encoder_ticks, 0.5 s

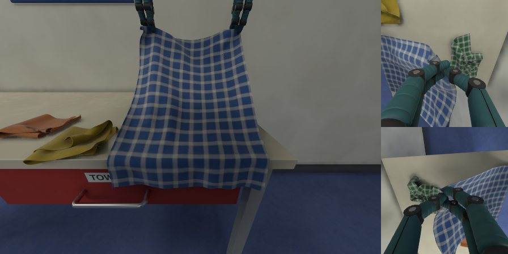R joints 130 42 -85 46 -78 93 32, 677 -140 1088, 20 1 -98, -98 -1 -20, 0, tips 0 -5 146, 12 6 149, -12 -2 146. L joints 130 39 -84 43 -80 94 33, 679 126 1087, 20 1 -98, 98 0 20, 0, tips 0 5 145, 12 2 145, -12 -6 148. Torso joints 415. Base. Head 0 26. Camera 192 0 976, 90 0 -44, 0 -100 0
3527,2524,1083,2570,1161,3101,2413,0,0,-5,146,12,6,149,-12,-2,146,3528,2488,1095,2536,1141,3115,2419,0,0,5,145,12,2,145,-12,-6,148,415,0,0,2048,2048,2342

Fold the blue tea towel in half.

3554,2498,1085,2497,1149,3107,2374,0,0,6,141,12,-6,143,-12,-7,143,3554,2470,1096,2466,1128,3118,2373,0,0,-5,141,12,7,143,-12,5,143,415,0,0,2048,2048,2342
